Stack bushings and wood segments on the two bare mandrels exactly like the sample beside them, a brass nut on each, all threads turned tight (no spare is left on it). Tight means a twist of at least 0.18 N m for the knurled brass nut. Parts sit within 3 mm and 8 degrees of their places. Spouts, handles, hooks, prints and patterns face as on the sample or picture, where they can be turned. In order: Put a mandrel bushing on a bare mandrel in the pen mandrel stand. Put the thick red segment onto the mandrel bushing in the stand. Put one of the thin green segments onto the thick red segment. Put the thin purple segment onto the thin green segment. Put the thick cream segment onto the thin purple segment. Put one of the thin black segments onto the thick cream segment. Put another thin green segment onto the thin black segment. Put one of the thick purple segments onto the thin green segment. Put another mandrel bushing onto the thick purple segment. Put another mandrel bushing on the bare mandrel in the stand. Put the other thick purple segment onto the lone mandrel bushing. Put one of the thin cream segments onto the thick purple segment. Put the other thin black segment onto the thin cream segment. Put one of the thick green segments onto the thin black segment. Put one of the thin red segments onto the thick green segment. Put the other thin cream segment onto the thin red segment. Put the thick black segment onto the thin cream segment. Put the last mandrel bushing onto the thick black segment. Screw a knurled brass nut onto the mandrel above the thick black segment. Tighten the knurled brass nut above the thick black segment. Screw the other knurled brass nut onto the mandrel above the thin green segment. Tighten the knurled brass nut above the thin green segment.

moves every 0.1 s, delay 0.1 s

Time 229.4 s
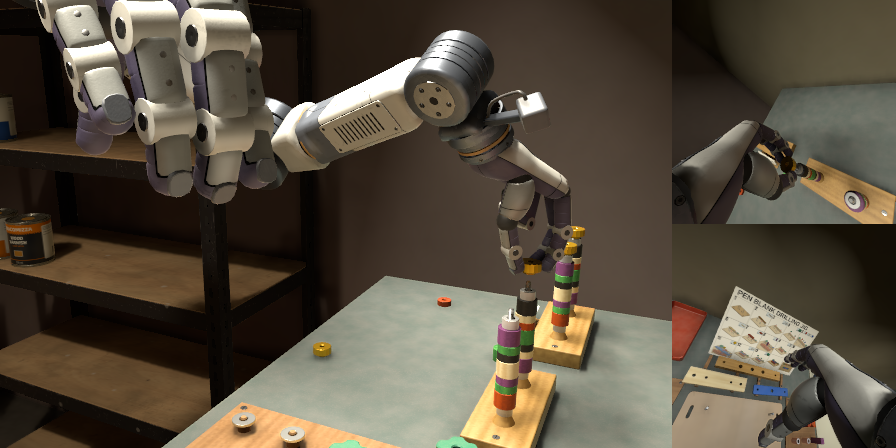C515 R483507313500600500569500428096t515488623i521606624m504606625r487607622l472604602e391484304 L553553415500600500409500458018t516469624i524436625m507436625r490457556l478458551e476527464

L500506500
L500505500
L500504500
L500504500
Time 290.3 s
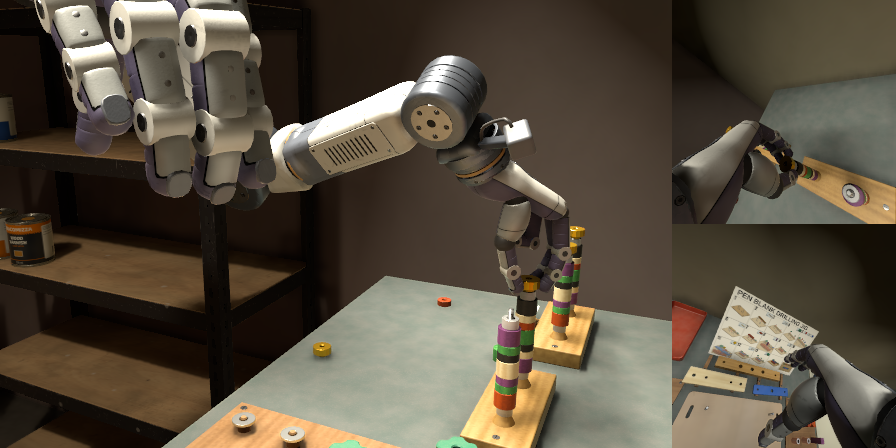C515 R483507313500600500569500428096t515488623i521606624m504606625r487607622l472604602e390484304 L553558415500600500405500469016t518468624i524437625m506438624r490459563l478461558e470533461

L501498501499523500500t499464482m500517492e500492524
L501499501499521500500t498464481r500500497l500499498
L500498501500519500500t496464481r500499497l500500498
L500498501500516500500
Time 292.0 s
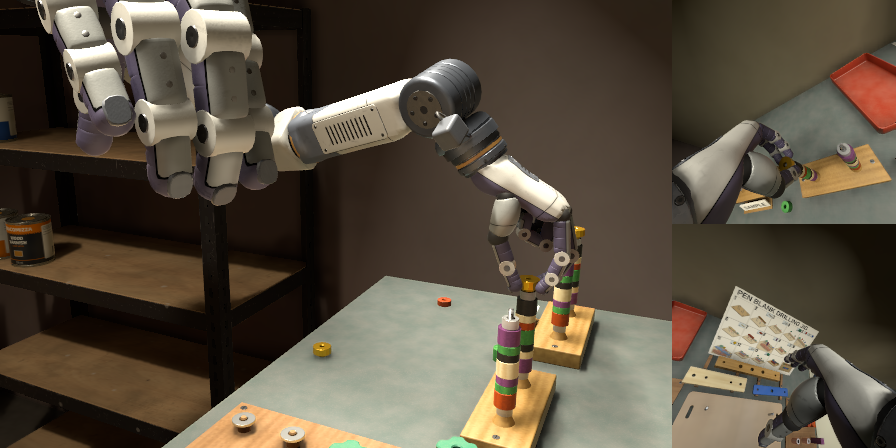C515 R483507313500600500569500428096t515488623i521606624m504606625r487607622l472604602e391484304 L553558415500600500403500524014t525467623i524437625m504438624r490457556l478458551e469528476

Lt496508500i499493500m500492500r500501502l500501501
Lt492509500i500492500m501491500r500503503l500500503
Lt491507501i500495501m502495501r500502506l500501503
Lt494503501i500499501r500501504l501502506
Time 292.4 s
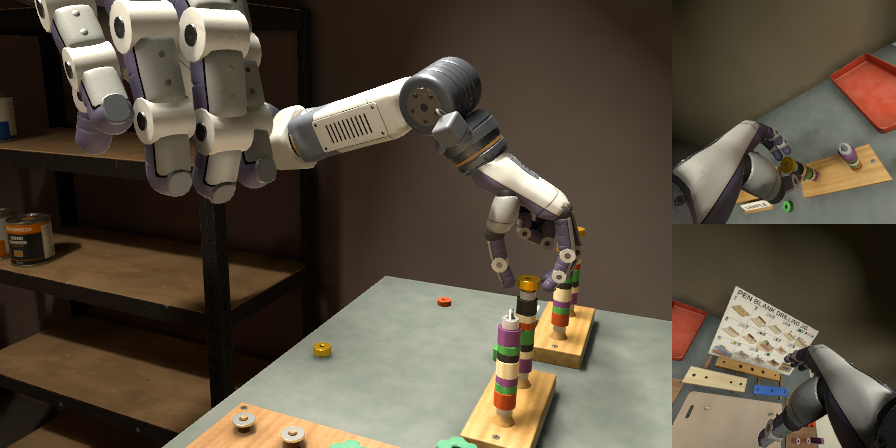C515 R483507314500600500569500428096t515488623i521606624m504606625r487607622l472604602e391484304 L554558415500600499403500524031t520475624i523429625m505430624r490459558l478459553e470528476

Lr500500503
Lt499499500r500499504l500500503
Ll500500502
Lr500500502
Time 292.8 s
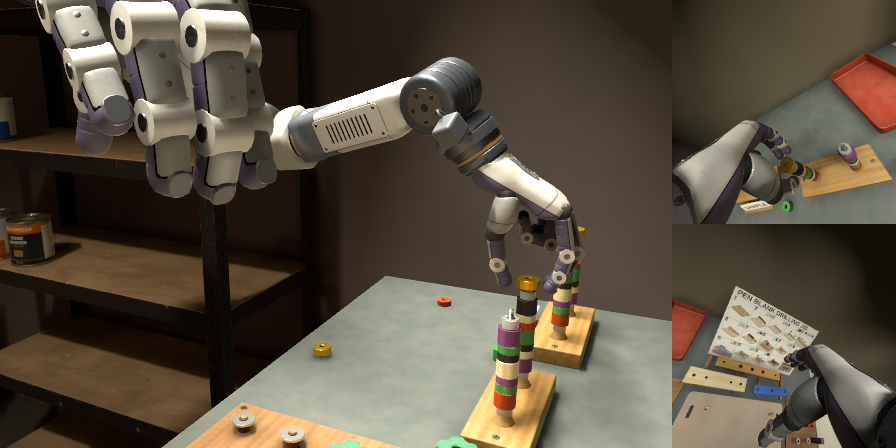C515 R483507313500600500569500428096t515488623i521606624m504606625r487607622l472604602e391484304 L554558415500600500403500524032t516477624i523430626m506429625r490459563l478460558e470528476

Lr500500502
L500501500500499500500r500501501
L500500500500491500500l501500501
L500500500500482500500
L500499499500479500500
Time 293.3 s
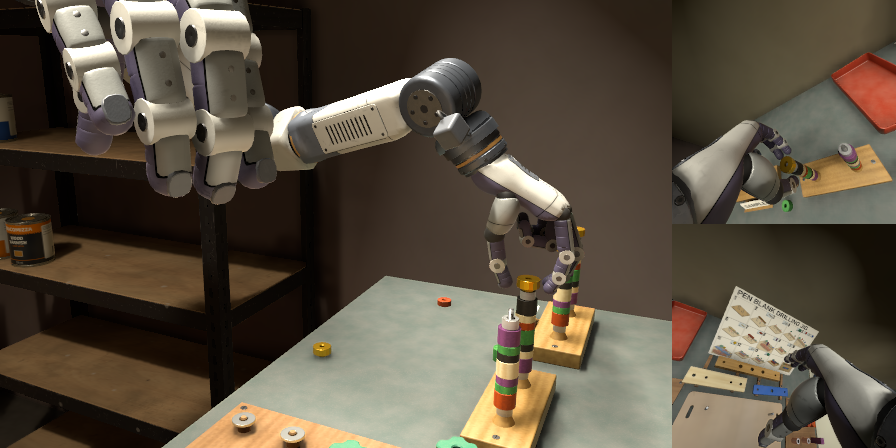C515 R483507314500600500569500428096t515488623i521606624m504606625r487607622l472604602e391484304 L553558415500600500402500520032t515476624i523430626m506429625r490460566l479461559e470528475

L500500499501481500500
L500500499501482500500
L500500499500483500500
L500500500500488500500
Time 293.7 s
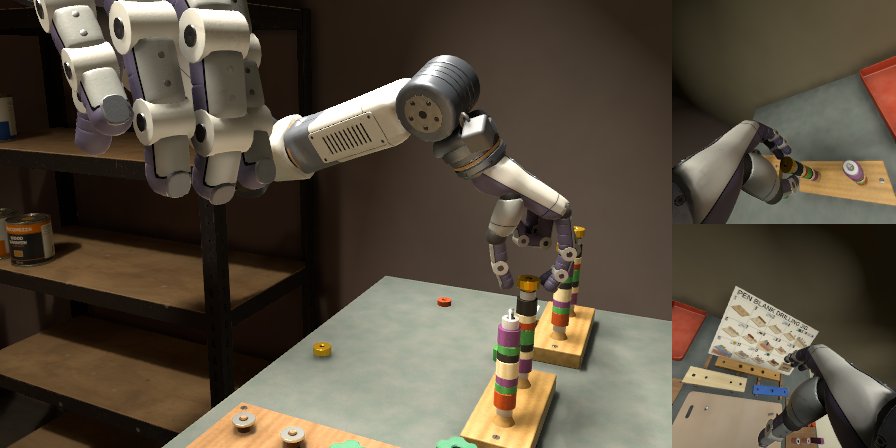C515 R483507313500600500569500428096t515488623i521606624m504606625r487607622l472604602e391484304 L553558415500600500400500494032t515476624i523430626m506429625r490460566l479461560e470531469

hold
hold
hold
hold
Lt500495500i500507500m500506500
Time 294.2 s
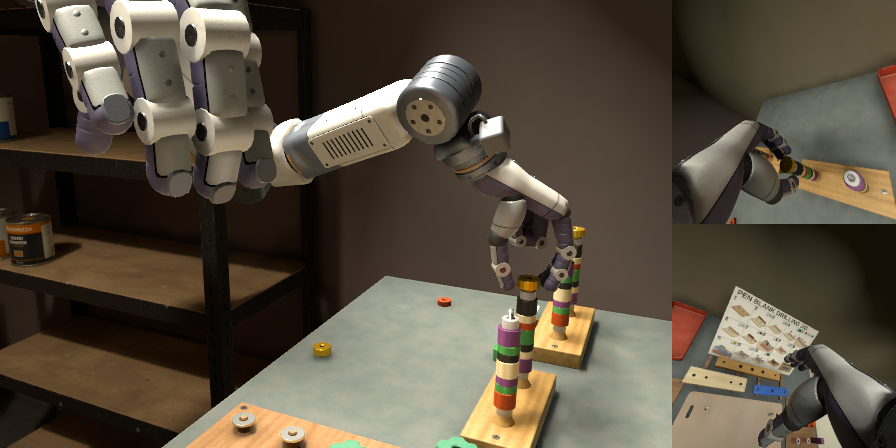C515 R483507314500600500569500428096t515488623i521606624m504606625r487607622l472604602e391484304 L553558415500600500401500483032t515476624i523430626m506429625r490460566l479461560e470532466

Lt500489500i500513500m500512500
Lt500489500m500512500
Lt500491500i500505499m500505500
Lt500493497i499506497m500503497l500500499
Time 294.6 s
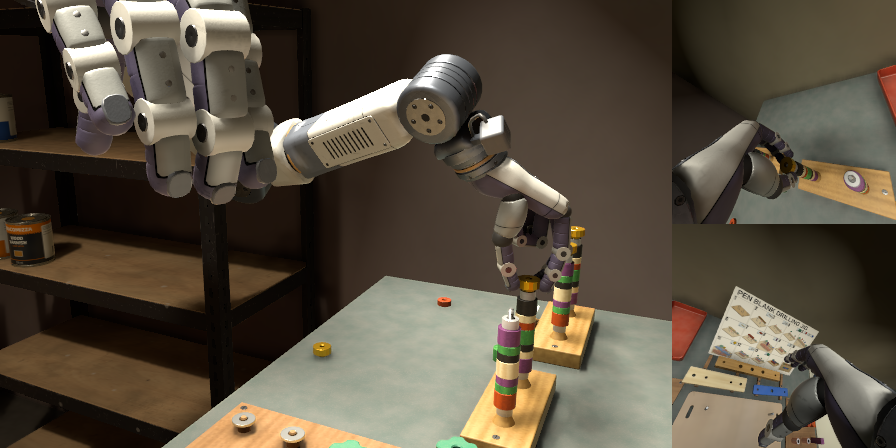C515 R483507313500600500569500428096t515488623i521606624m504606625r487607622l472604602e391484304 L554558415500600500401500483018t515471625i524438627m506437627r490460566l479461560e470532466

L499501500t502476491i498513495m499510494r500500498l500500498
L499501500500501500500t504464482i496521491m499518490r500500497l500500497
L499500500500507500500t505461480i496522490m499519490
L500500501500514500500t506461480i496524490m499521490r500500497l501500497
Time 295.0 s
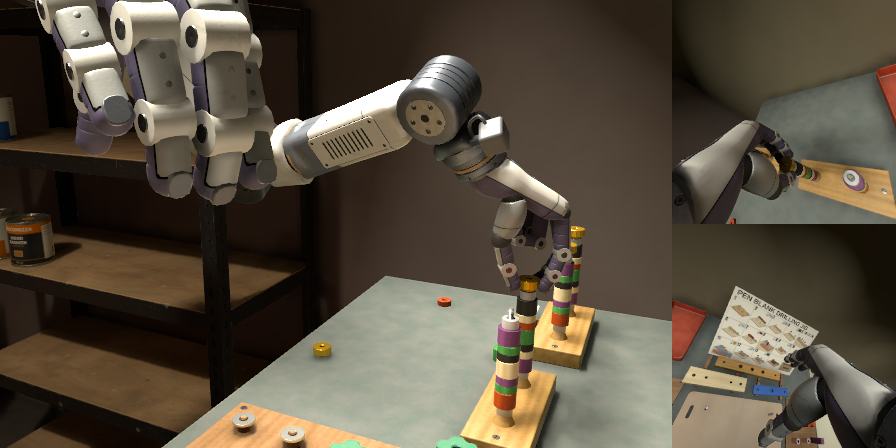C515 R483507313500600500569500428096t515488623i521606624m504606625r487607622l472604602e391484304 L553558415500600500401500484016t515468624i524438626m506437625r490460564l479461557e470532466

L500500501500521500500r500500497
L500499501500524500500l501499498
L502499502500525499500i491516493m505517491r500500497l500500498
L504499502499525499500t503467482i491513494m506516491l500500498
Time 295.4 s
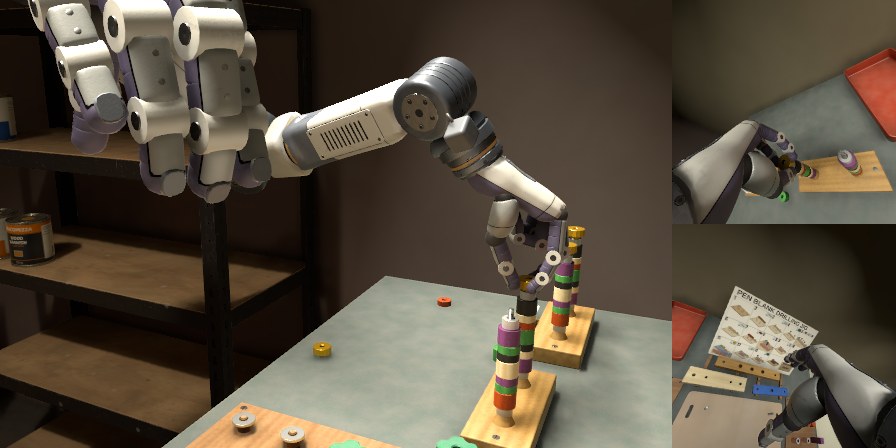C515 R482507313500600500569500428096t515488623i521606624m504606625r487607622l472604602e390484304 L552558415499600500401499513006t518464623i530446624m499440624r491460560l479460555e469530472

L504499501499524500500t501469484i491513494m506516492r499499497l500500498
L504499501500522500500t500471485m503518491l500499498
L503499502501519500500t499471486i494514494m501522490
L502499504500517500500
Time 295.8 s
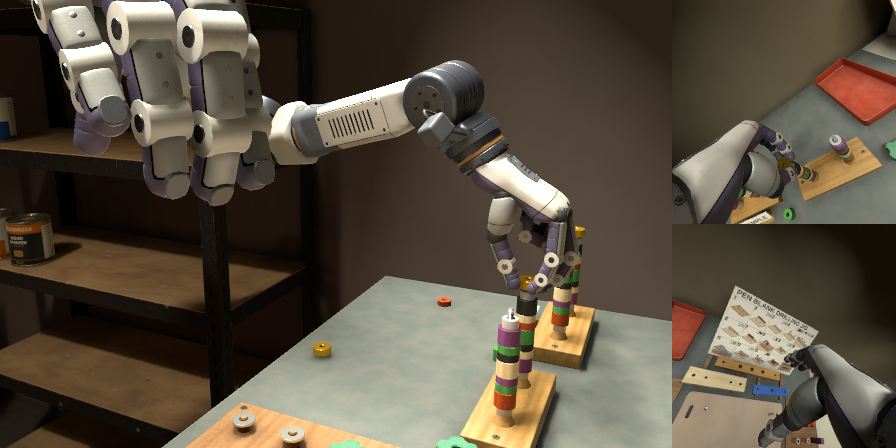C515 R483507313500600500569500428096t515488623i521606624m504606625r487607622l472604602e390484304 L553558414500600500410500543010t520465623i525443625m505435626r490459558l479459552e470526478

L502499504500514500500t498472487i496512495m500521490r500499499l500499499
L502499505500511500500t498473487
L502499505500508500500t497473487i497510495m495521489r500499499
L502499505500506500500i497511496r500498499
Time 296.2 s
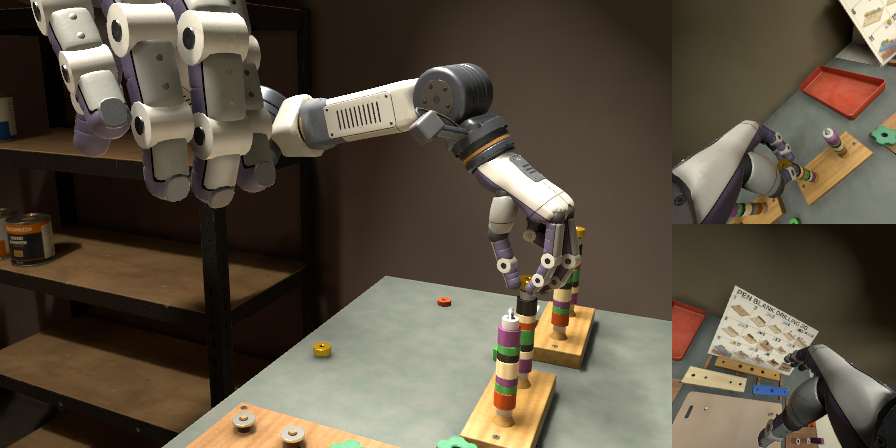C515 R483507313500600500569500428096t515488623i521606624m504606625r487607622l472604602e390484304 L553558414500600500419500559009t522464623i524444625m508436626r490459557l478458551e471523481

hold
L503499506t497470485i498513495m501521490
Lt497478487i497515492
Lt496478488i496517492m502521490
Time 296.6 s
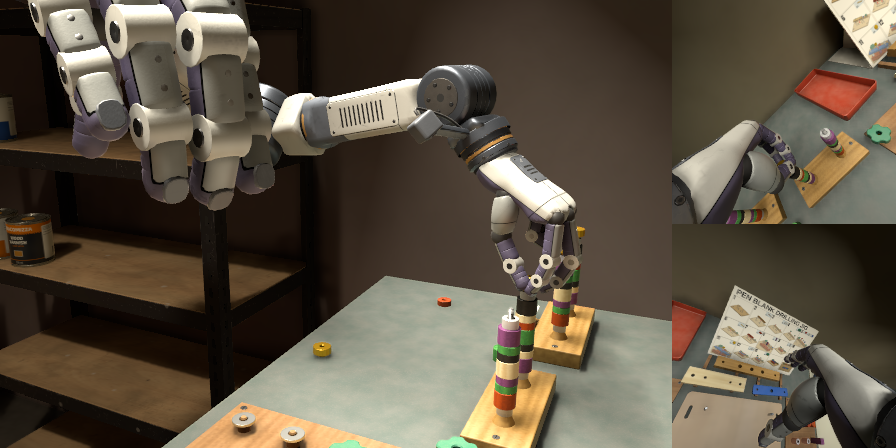C515 R483507313500600500569500428096t515488623i521606624m504606625r487607622l472604602e390484304 L553558413499600499422500562000t525452619i524444624m504439625r490457556l478458551e472523481

Lt495481490i496517493m501520491
Lt495483491m501519491
Lt494488493i500516494m502517492
Lt493491495i496512495m502514493r500500501
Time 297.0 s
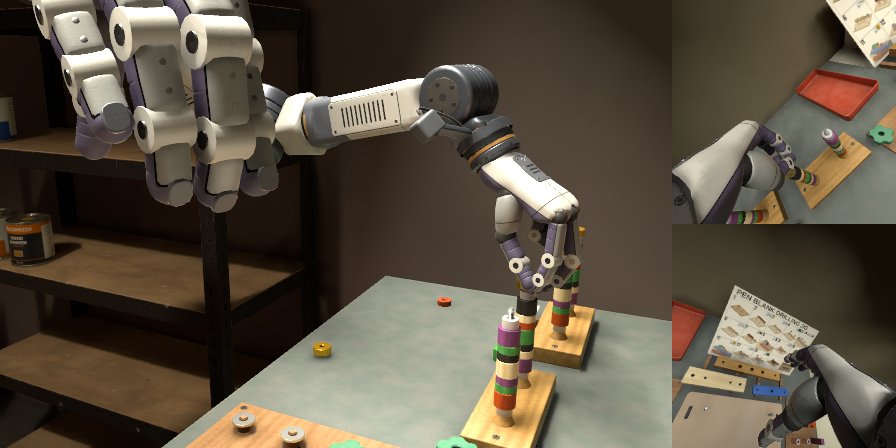C515 R483507313500600500569500428096t515488623i521606624m504606625r487607622l472604602e390484304 L554558414500600499422500562000t527449618i525445625m504441625r490457556l478458551e472523481

Lt490505502i497502498m501504497r500501502l501501503
Lt490522506i501490500m500493500r500502505l501502507
Lt489528507i502486500m500489500r500502509l500502505
Lt487533508m500489501l500501503
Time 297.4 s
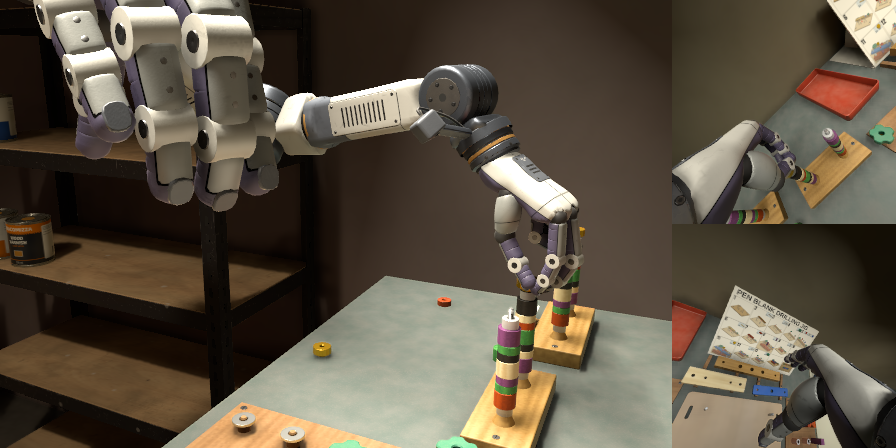C515 R483507313500600500569500428096t515488623i521606624m504606625r487607622l472604602e391484304 L553558414500600499421500562000t527450617i523440625m506437625r490459560l479460555e472523481

Lt485535507m500493501l500500502
Lt484527502m500498500r500500502
L502502501500500500500t496504500m500501500
Lt501493500l500500501
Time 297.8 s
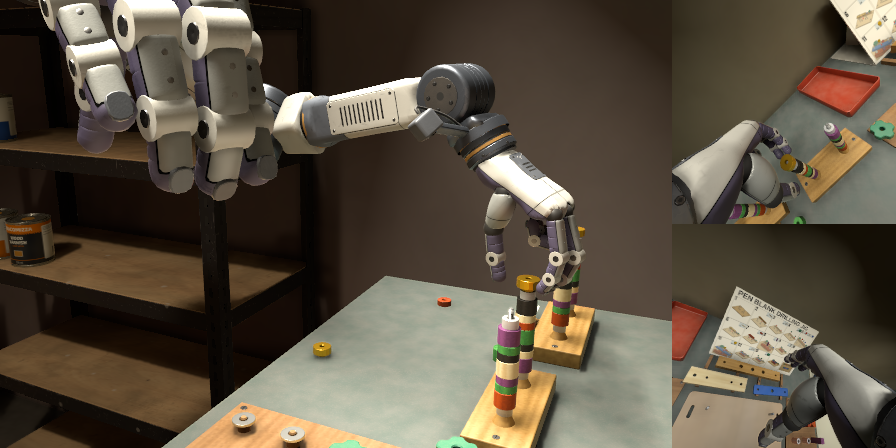C515 R483507314500600500569500428096t515488623i521606624m504606625r487607622l472604602e391484304 L553558416500600500421500561043t511487625i524430625m506429625r490459566l478460558e472522482

Lt504490500
Lt503493500
Ll501500501
hold
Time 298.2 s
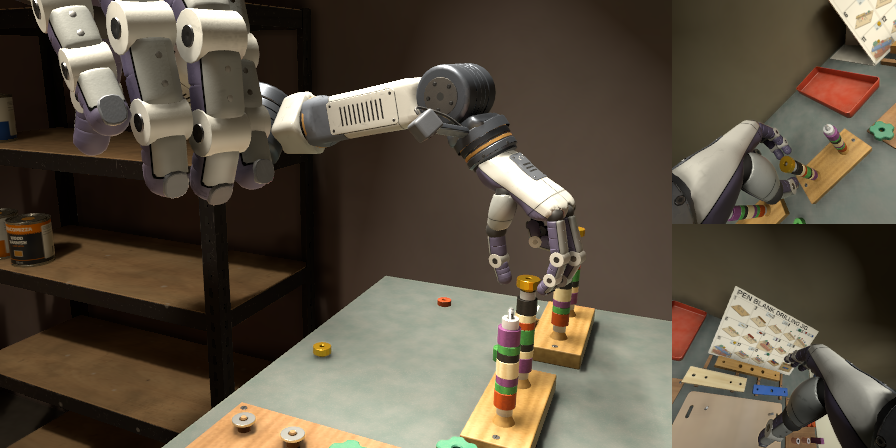C515 R483507313500600500569500428096t515488623i521606624m504606625r487607622l472604602e391484304 L553558415500600500421500562033t515478625i524430625m506430625r490459566l478460559e472522482

hold
hold
L500500499500490500500
L500500499500479500500
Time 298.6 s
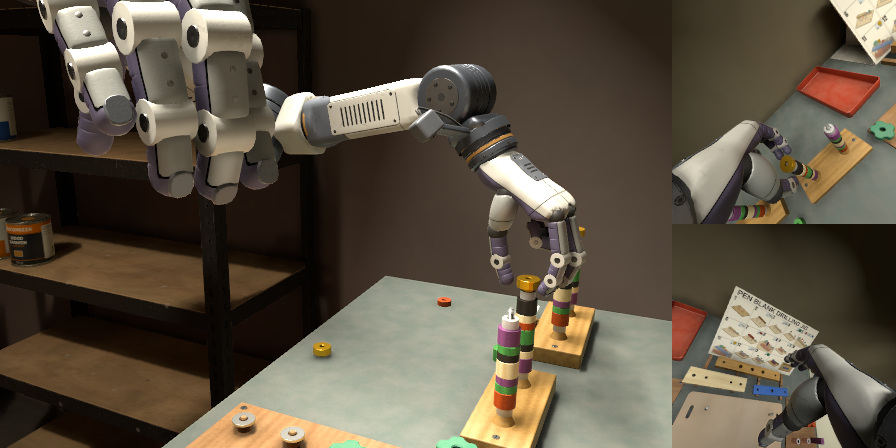C515 R483507313500600500569500428096t515488623i521606624m504606625r487607622l472604602e391484304 L553558416500600500421500561032t515477625i524430625m506430625r490459566l479460560e472522482

L499500499500464500500
L500500499500451500500
L500500499500444500500
L500499498501444500500
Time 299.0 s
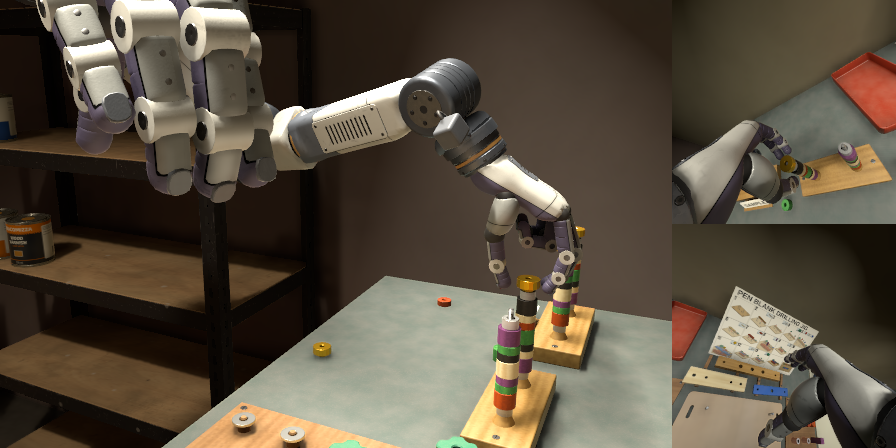C515 R483507314500600500569500428096t515488623i521606624m504606625r487607622l472604602e391484304 L553558416500600499401500513032t515477625i524430625m506430625r490459566l479460560e470528476

L500499498501456500500
L500499499501470500500
L500501500501485500500
hold
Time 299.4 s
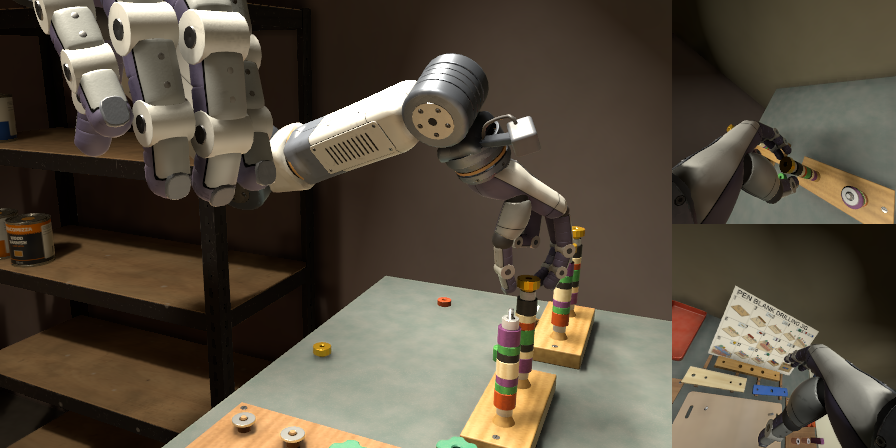C515 R483507313500600500569500428096t515488623i521606624m504606625r487607622l472604602e391484304 L553558415500600499408500460032t515477625i524430625m506430625r490459566l479460560e471533460

L500500501
hold
hold
L500500499500500500500t500487500i500511501m500512500
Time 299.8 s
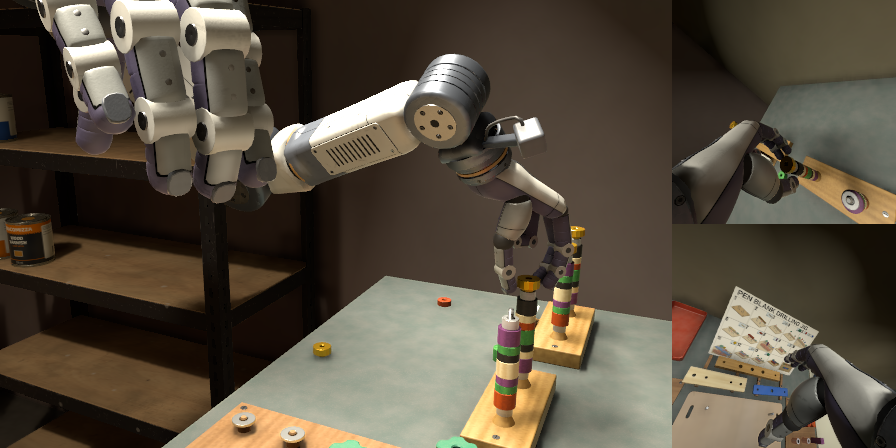C515 R483507314500600500569500428096t515488623i521606624m504606625r487607622l472604602e391484304 L553558415500600500409500458032t515477625i524430625m506430625r490459566l479460560e471533459

hold
Li500512500m500511500
Lt501489496i499504498m500504497r500500499l500500499
Lt503474489i497510495m499511493r500500497l500500497
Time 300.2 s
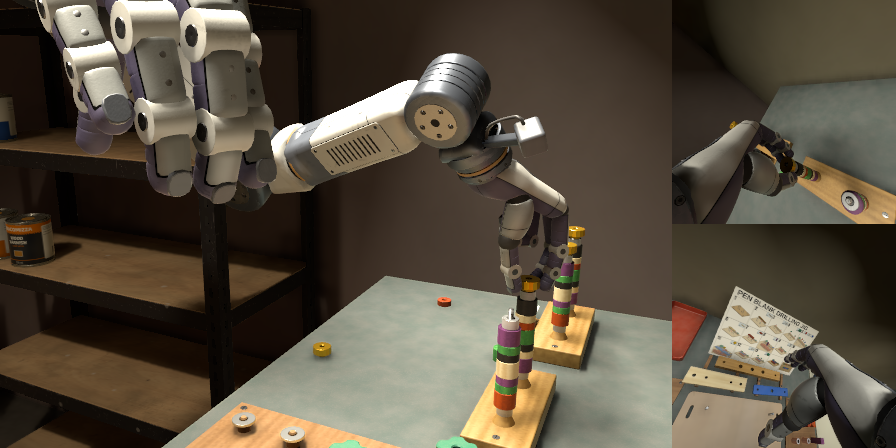C515 R483507314500600500569500428096t515488623i521606624m504606625r487607622l472604602e391484304 L554558415500600500409500458018t515471626i525437627m506437627r490459566l479460560e471533458

Lt504467484i497513493m499514491
L500500500500504500500t502475489i498511495m499511494r500500497
L500499500500510500500t502474489i498513495m500512494r500500497l501500498
L500499501500518500500t502474489m500513494l501499498
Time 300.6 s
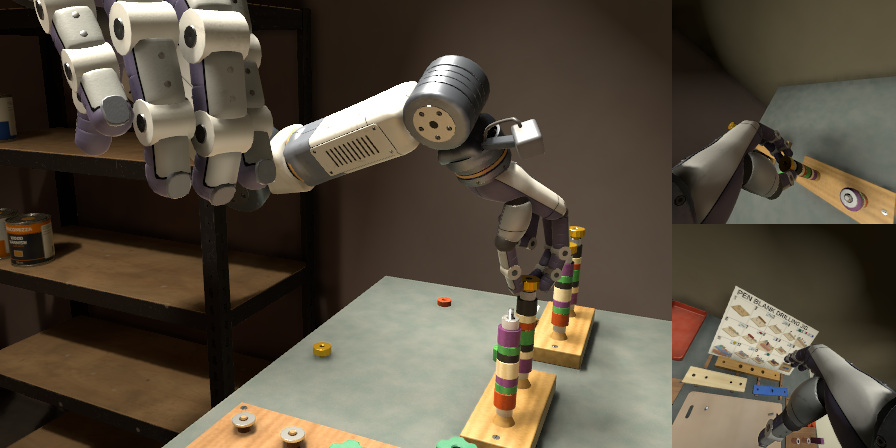C515 R483507313500600500569500428096t515488623i521606624m504606625r487607622l472604602e391484304 L553558415500600500408500461016t516468624i524436625m505437625r490460563l479460557e471533459

L500499501500523500500t502472488i497514495m500514494r500500497l501499498e498494526
L500499501500526500500t501468485i497516494m500515493r500500497l500500498
L500499500500526500500t500464482i497519493m500517492l500500498
L500499500499525500500t500463480i497520492m500518491r500499497l500500498
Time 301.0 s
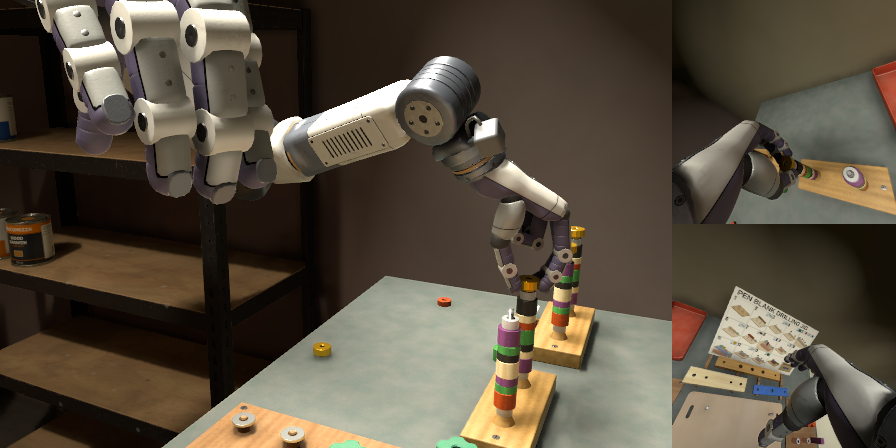C515 R483507314500600500569500428096t515488623i521606624m504606625r487607622l472604602e391484304 L553558415500600500400500491016t518468624i523436625m505438624r491460560l479460554e470531467

L501499500499523500500t499466483i498518493m500516492l500500498
L501499500499520500500t498465483i498519493l500499498
L500499500500518500500t497464481i498520492m501516492r499499498
L500499499500515500500t495464481m501515493
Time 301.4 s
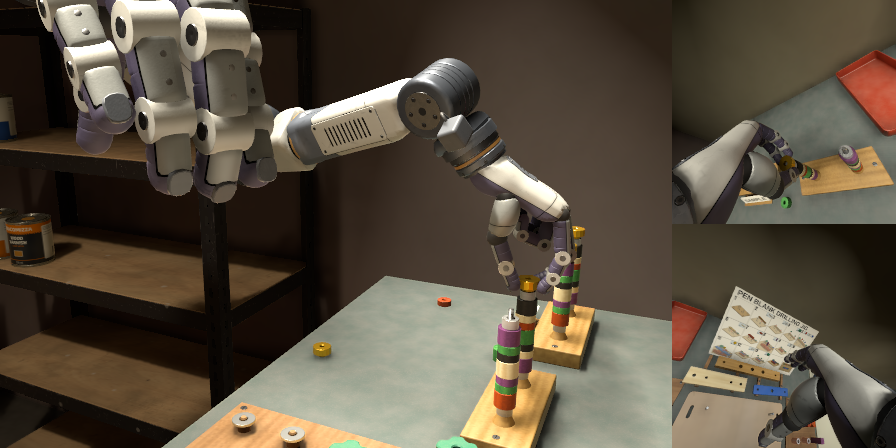C515 R483507314500600500569500428096t515488623i521606624m504606625r487607622l472604602e391484304 L553558415500600500402500521013t521466623i525437625m504439624r491459557l479459551e470528475

L501499500500513500500r499499499
L500499499500511500500
L500499500500508500500t492465482m501516492r500499500l500499500
L500499499499505500500
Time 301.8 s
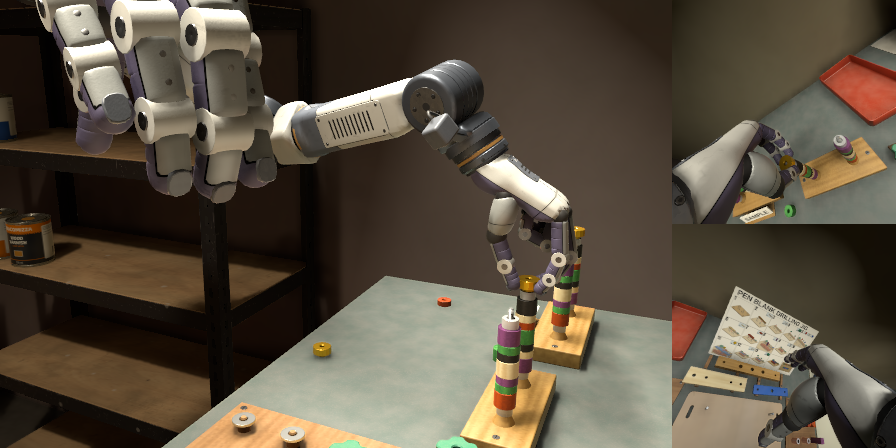C515 R483507314500600500569500428096t515488623i521606624m504606625r487607622l472604602e391484304 L553558416500600500407500536012t523465623i525437625m504440624r490458556l478459551e470526478

Lt490466482m501515492
hold
Lt489465481
hold
Lt488465481
hold
Lt492472487i497514495m501512494
Lt496490497i499505498m501504498
Lt500501500i500499500m500499500
L500499499t500503500i500497500m500497500
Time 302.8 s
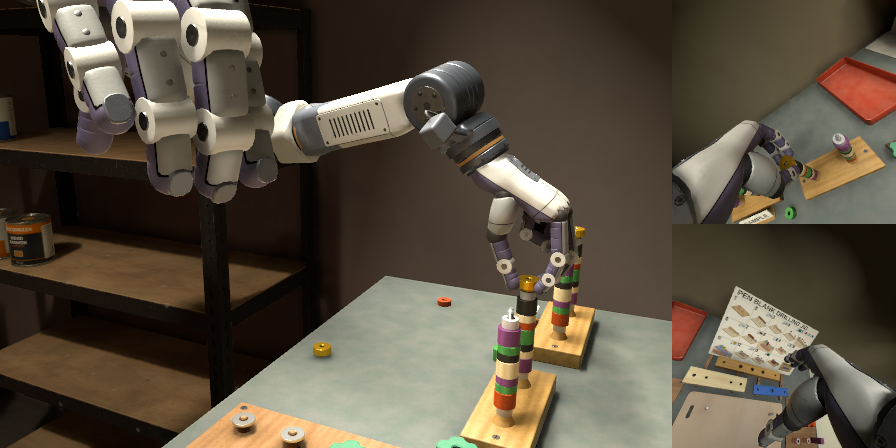C515 R483507314500600500569500428096t515488623i521606624m504606625r487607622l472604602e391484304 L553558416500600500408500539013t523466623i525437625m504440624r490457556l478458551e470526479

Lt499505500i500495500m500495500
Lt495509500i499492500m501492500r500501502l501502502
Lt492509501i499496501m502491501r500502506l500501503
Lt493505501m502496501r500501504l500501504
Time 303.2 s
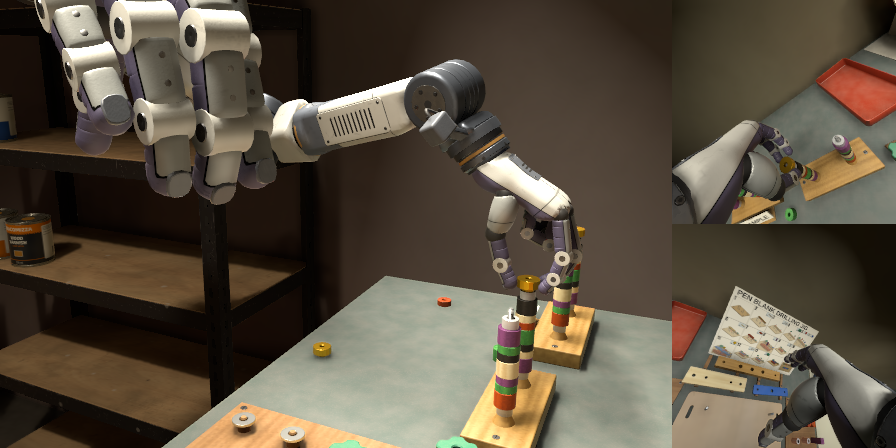C515 R483507313500600500569500428096t515488623i521606624m504606625r487607622l472604602e390484304 L553558415500600499408500539024t523472624i525432625m504434624r490457557l478458551e470525479

Lr500501503l500501503
Li499500500r500500502l501503504
Ll501502503
Lr500500502l501501504
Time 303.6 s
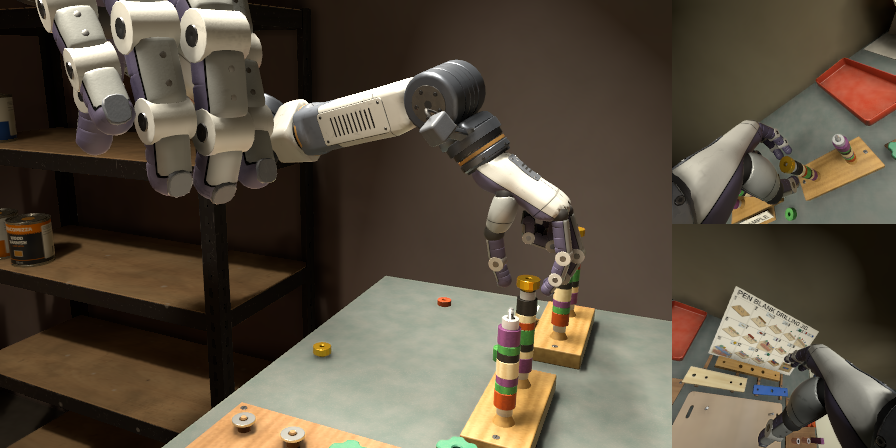C515 R483507314500600500569500428096t515488623i521606624m504606625r487607622l472604602e391484304 L553558415500600499408500539032t516477625i524430626m506430625r490459561l478460556e470525479

Lr500500502l500500502
Lr500500502
L498496501t499500500r500500502
L495488502500499500500
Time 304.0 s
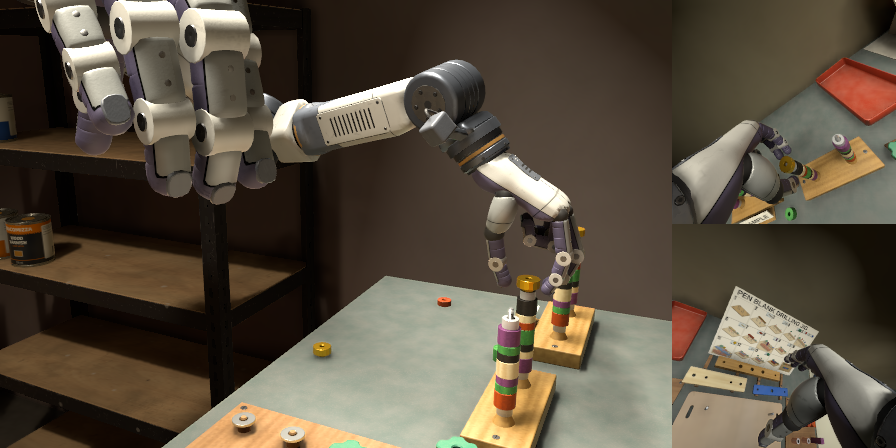C515 R483507313500600500569500428096t515488623i521606624m504606625r487607622l472604602e391484304 L553558415500600499408500539032t516477625i524430626m506430625r490459564l478462559e470525479

L486484507500496500500
L472487514500492500500
L459497521501489500500
L451507525500486500500r500501501
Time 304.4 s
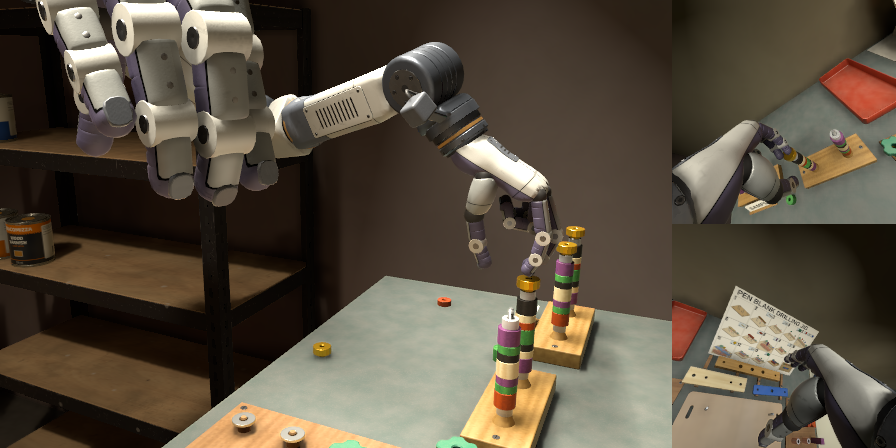C515 R483507313500600500569500428096t515488623i521606624m504606625r487607622l472604602e390484304 L546553419500600500405500533032t515477625i524430626m506430625r490459565l478462559e468525483

L448516526500484500500
L448521526500483501500
L450525525501484501500
L451527525501484501500
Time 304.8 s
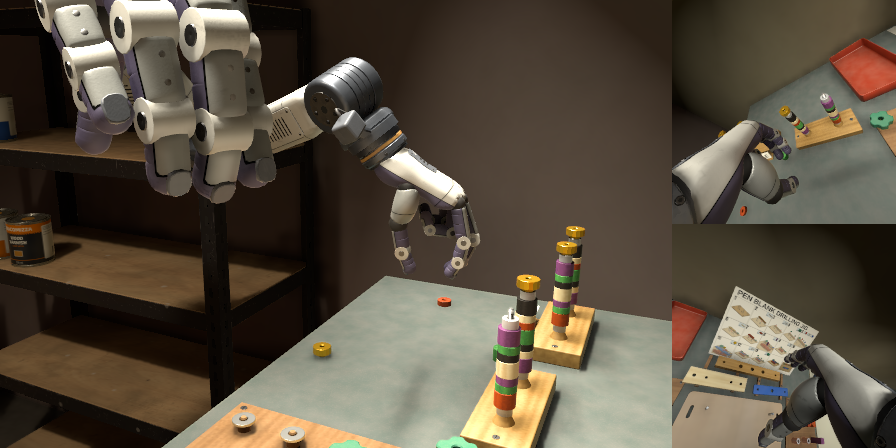C515 R483507314500600500569500428096t515488623i521606624m504606625r487607622l472604602e391484304 L526559429500600499401500512032t515477625i524430626m506430625r490460566l478462559e450531492

L451530525500487500500
L452531524500491500500e442503514
L454534523500495500500e443497515
L459536521e447493513
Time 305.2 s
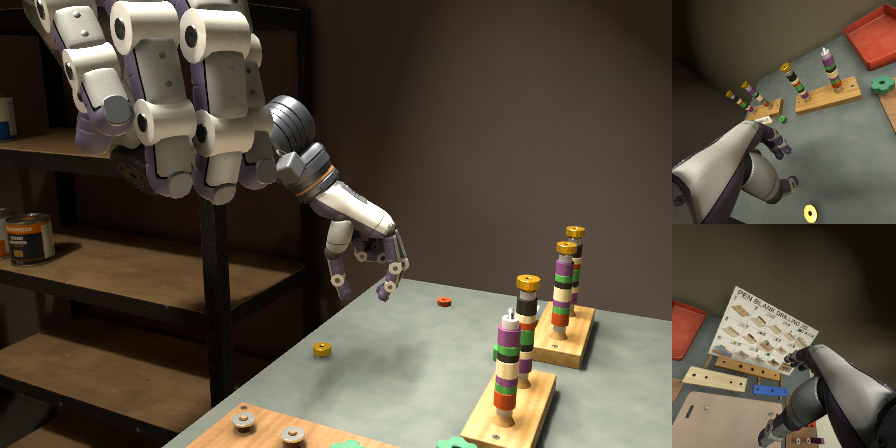C515 R483507313500600500569500428096t515488623i521606624m504606625r487607622l472604602e391484304 L507571439500600500400500496032t515477625i524430626m506430625r490460566l478462559e428536497

L468536516e456494508
L479531510e472496502
L490522504
hold
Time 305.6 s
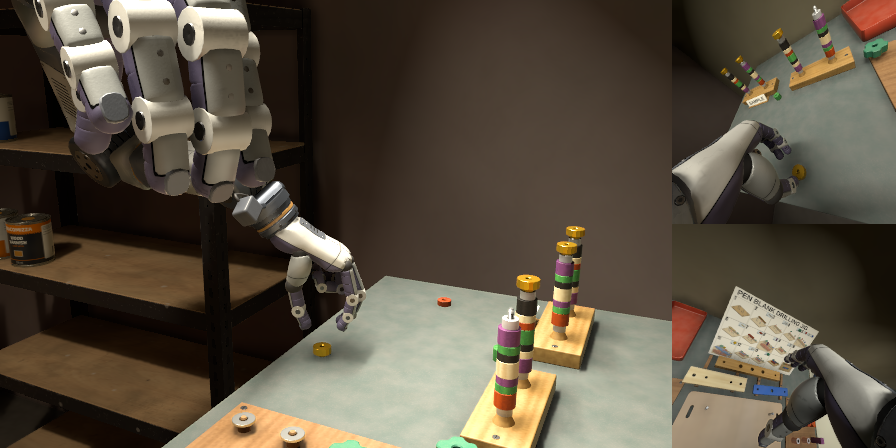C515 R483507314500600500569500428096t515488623i521606624m504606625r487607622l472604602e391484304 L496584445500600500400500495032t515477625i524430626m506430625r490460566l478462559e411533501

L500503501
hold
hold
L500505500
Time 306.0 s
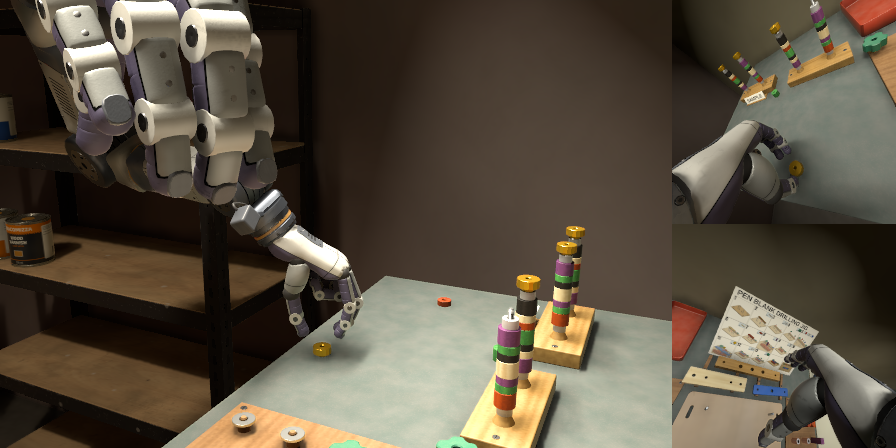C515 R483507313500600500569500428096t515488623i521606624m504606625r487607622l472604602e391484304 L495585445500600500400500495032t515477625i524430626m506430625r490460566l478462559e409533501

L500511499
L500514499
L500513500
L500511500
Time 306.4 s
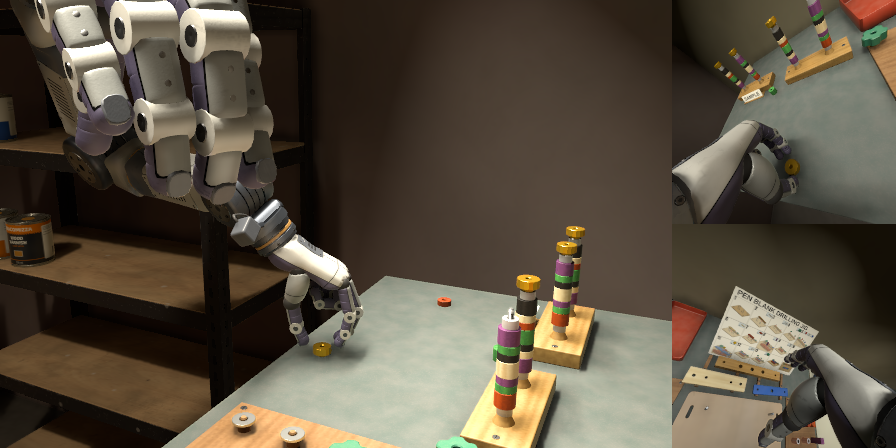C515 R483507313500600500569500428096t515488623i521606624m504606625r487607622l472604602e391484304 L495589445500600500400500495032t515477625i524430626m506430625r490460566l478462559e408534500

L501508500
hold
hold
hold
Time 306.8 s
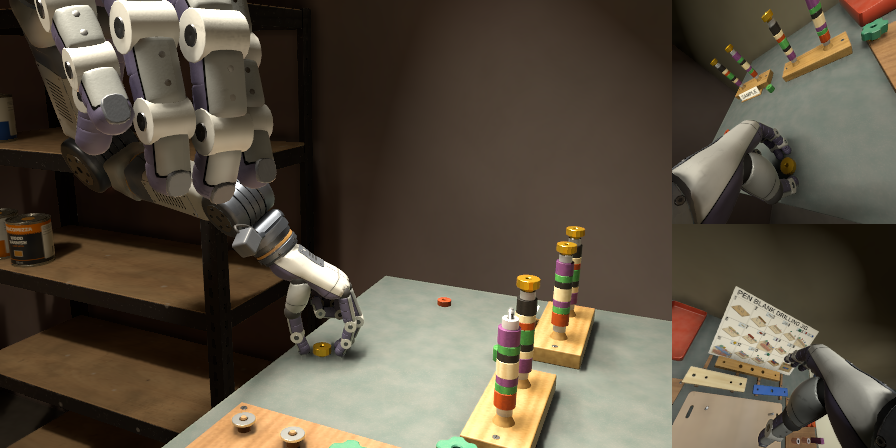C515 R483507313500600500569500428096t515488623i521606624m504606625r487607622l472604602e391484304 L496592445500600500400500495032t515477625i524430626m506430625r490460566l478462559e408535499

Lt500494500i500506500m500505500
hold
Li500506500m500505500
Lt500495500i500506500m500505500
Lt500495500i500506500m500505500
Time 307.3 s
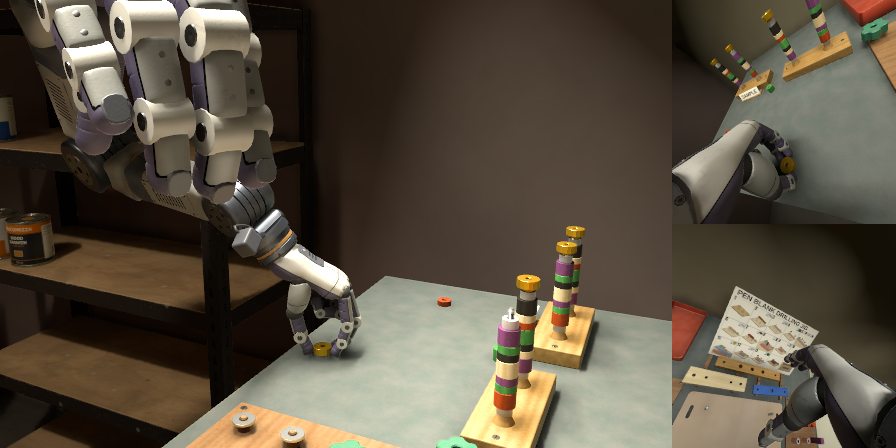C515 R483507313500600500569500428096t515488623i521606624m504606625r487607622l472604602e391484304 L495592445500600500400500495021t515472625i524435626m506435625r490460566l478462559e408535499

Lt500500499i500501500m500505500
Lt501496499i500503499m500501499
Lt501491497i499504498m500502498r500499498l501499499
Lt501488497i499505498r500500497l501499497
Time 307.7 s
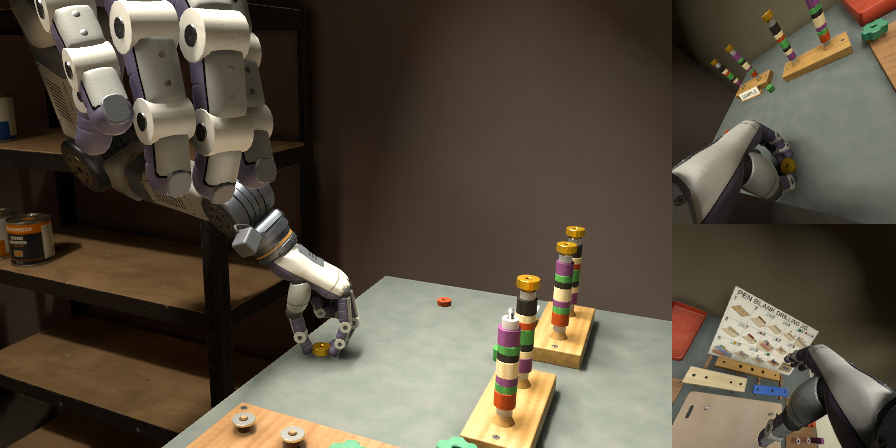C515 R483507313500600500569500428096t515488623i521606624m504606625r487607622l472604602e391484304 L495592445500600500400500495019t515472625i524438626m506437625r490460566l478462559e408535499

Lm500503499
Lt501491498r500500497
Lm500504499r500500497l500500498
Lt501491498i499506499l500500498
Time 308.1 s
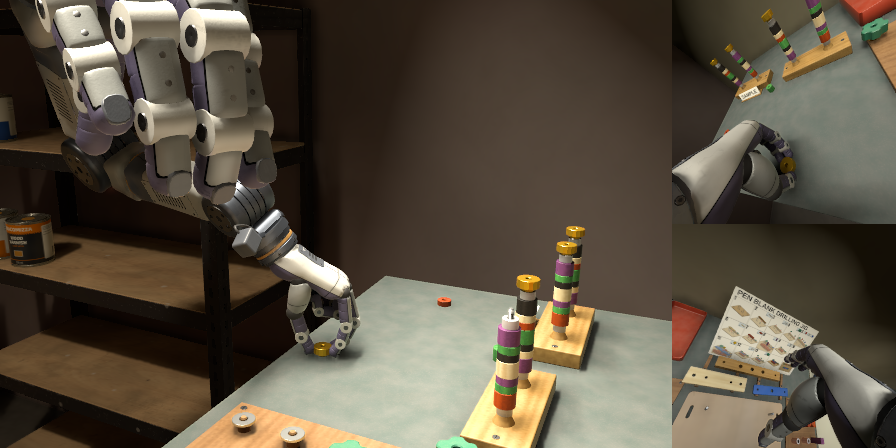C515 R483507313500600500569500428096t515488623i521606624m504606625r487607622l472604602e391484304 L495592445500600500400500495018t515470624i524437625m506437625r490460563l479461556e408535499

Lr500500497l500499498
Ll500499498
Lt502490497i499506498m500504498r500499497l500499498
L500496500l500499498
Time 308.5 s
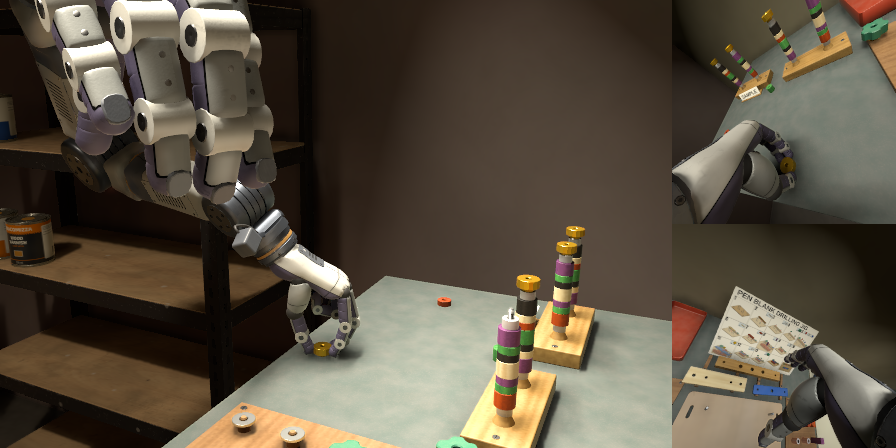C515 R483507313500600500569500428096t515488623i521606624m504606625r487607622l472604602e391484304 L495592445500600500400500495018t515470624i524438626m506437625r490460560l479460554e408535499

L501491498500499500500
L505482493500497500500r500499498l500499498
L510474487500494500500
L518467478500490500500e528518477
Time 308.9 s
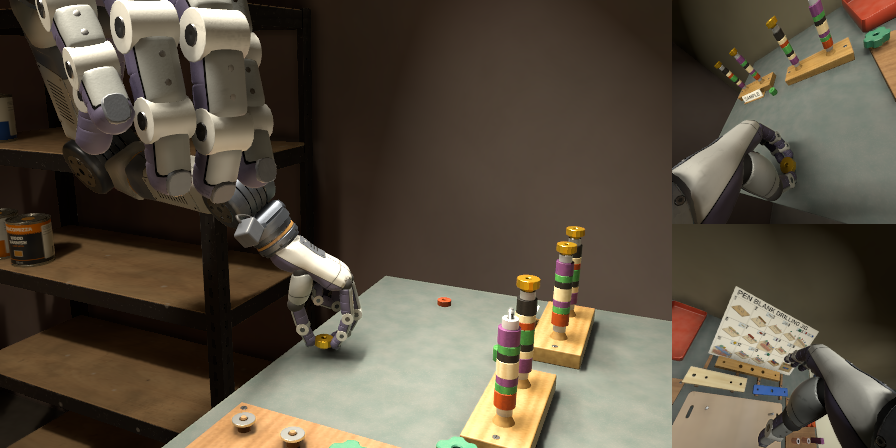C515 R483507314500600500569500428096t515488623i521606624m504606625r487607622l472604602e391484304 L497587443500600500400500492018t515470624i524438626m507437625r490459557l478458551e409536498

L524465470500486500500r499499499e539524465
L530466464500484500500
L533469463500483501500
L535471462500483501500
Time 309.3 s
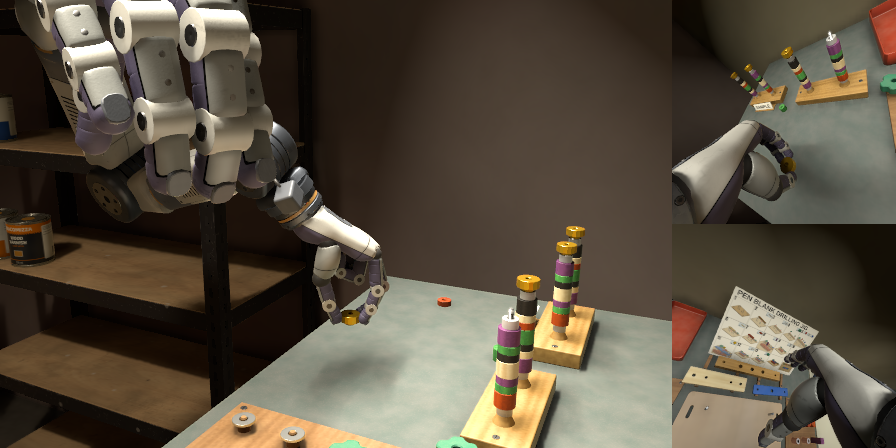C515 R483507314500600500569500428096t515488623i521606624m504606625r487607622l472604602e391484304 L506574432501600499403500474018t515470624i524438626m507437625r490458556l478458551e422544486

L536473462501482500500
L537474462501482500500
L539475462500482500500e550494441
L540477462500483500500
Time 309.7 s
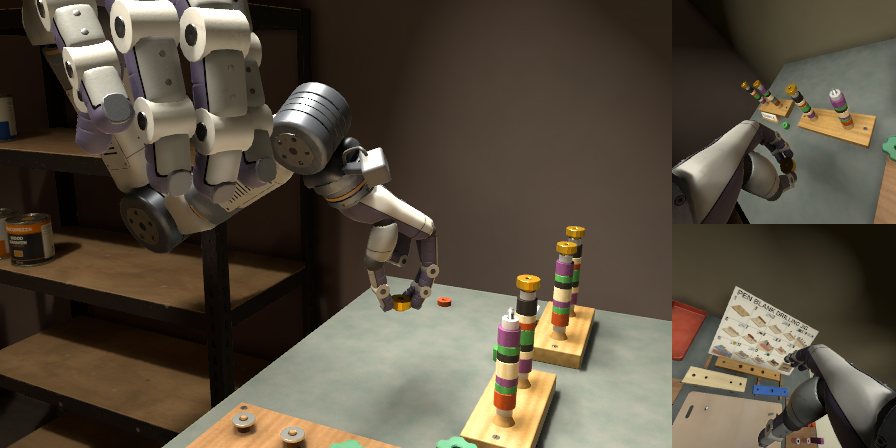C515 R483507313500600500569500428096t515488623i521606624m504606625r487607622l472604602e391484304 L521563417500600500413500451018t515470624i524438626m507437625r490458556l478458551e442549462

L540479463500483500500
L539480464500484500500
L537482466500486499500
L530487473500490499500
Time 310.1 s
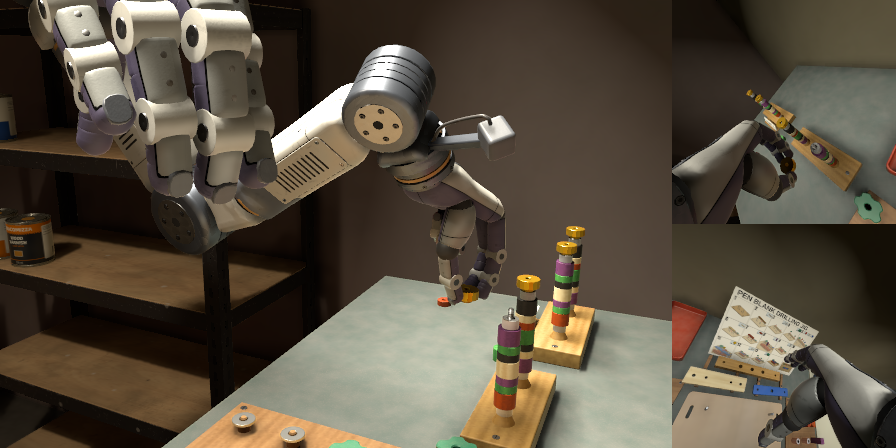C515 R483507313500600500569500428096t515488623i521606624m504606625r487607622l472604602e391484304 L536555402499600500426500433018t515470624i524438626m507437625r490458556l478458551e460542439

L521493481500494499500
L512496491
L504498497499499500500
hold
